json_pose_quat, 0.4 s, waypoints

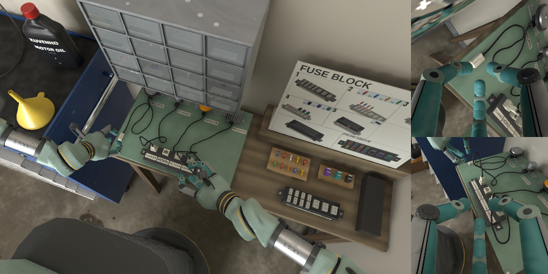R 410 -70 953, 33 80 -50, 71 -56 -44, 29, tips 0 -23 146, 19 12 146, -19 11 146. L 467 243 840, 61 0 -79, 79 -1 61, 24, tips 0 20 146, 17 -10 146, -17 -9 146. Base. Camera 232 -192 1721, 37 14 -92, 34 -94 -1
{"right": {"position": [0.410, -0.070, 0.953], "rotation": [0.379, -0.819, -0.279, -0.327], "gripper": 0.029, "thumb": [0.000, -0.023, 0.146], "index": [0.019, 0.012, 0.146], "middle": [-0.019, 0.011, 0.146]}, "left": {"position": [0.467, 0.243, 0.840], "rotation": [0.229, 0.672, 0.665, 0.229], "gripper": 0.024, "thumb": [0.000, 0.020, 0.146], "index": [0.017, -0.010, 0.146], "middle": [-0.017, -0.009, 0.146]}, "base": [0.000, 0.000, 0.000]}

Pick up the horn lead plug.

{"right": {"rotation": [0.378, -0.820, -0.279, -0.327], "index": [0.020, 0.011, 0.146], "middle": [-0.020, 0.011, 0.146]}, "left": {"position": [0.492, 0.242, 0.810], "rotation": [0.232, 0.672, 0.664, 0.232], "gripper": 0.023, "thumb": [0.000, 0.019, 0.147], "middle": [-0.018, -0.009, 0.146]}}
